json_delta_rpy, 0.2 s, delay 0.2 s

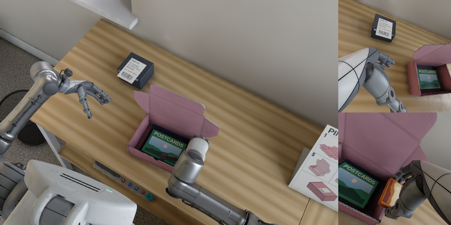R 514 -74 118, 6 7 -100, 100 0 7, 69, tips 12 8 134, 25 93 135, 7 94 135, -11 94 132. L 509 308 166, -25 -79 -56, -86 -8 51, 104, tips 8 13 132, 25 -115 134, 7 -116 134, -11 -116 130. Base. Camera 1 -203 1323, 46 20 -87, 45 -89 3

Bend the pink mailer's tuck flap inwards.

{"right": {"position": {"x": 3.9, "y": 40.7, "z": -3.3}, "grip": 0.52, "thumb": {"thumb_x": -1.0, "thumb_y": 0.3, "thumb_z": -0.9}}}
